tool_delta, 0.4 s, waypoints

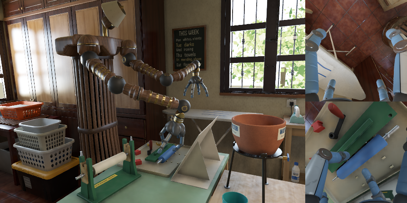R 85 515 1340, -32 93 17, 82 36 -44, 54, tips 0 -36 179, 146 0 157, 0 37 179, -146 0 157. L 397 298 2076, 0 100 0, -47 0 -88, 195, tips 0 110 179, 110 0 179, 0 -110 179, -110 0 179. Base. Camera 596, -1 17 99, 100 4 0

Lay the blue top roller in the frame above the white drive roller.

R499509532500500500501t500501500i500500500m500499500r500500500 L500500500 B500500500
